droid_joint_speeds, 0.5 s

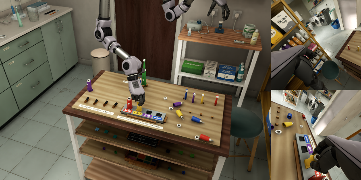R joints -6 11 80 -9 -41 35, 431 -394 98, 1 0 -100, 91 -42 1, 19, tips 15 29 124, 22 63 125, 5 64 125, -12 43 55, -28 40 51. L joints 24 2 120 2 -107 1, 520 278 461, 0 0 -100, -100 0 0, 96, tips 15 12 123, 26 -105 124, 5 -106 125, -16 -106 122, -40 -102 103. Torso joints 781. Base. Camera 1124 -1227 953, -54 62 -58, 75 66 0

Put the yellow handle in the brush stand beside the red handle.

[0.01, 0.00, -0.02, 0.00, 0.01, 0.00, 0.95, -0.004, -0.032, 0.011, 0.002, 0.019, 0.005, 0.000, 0.014, 0.006, 0.000, 0.000, 0.000, 0.000, 0.000, 0.000, 0.00, 0.00, 0.00, 0.00, 0.00, 0.00, 0.00, 0.000, 0.000, 0.000, 0.000, 0.000, 0.000, 0.000, 0.000, 0.000, 0.000, 0.000, 0.000, 0.000, 0.000, 0.000, 0.000, 0.000, 0.000, 0.000]
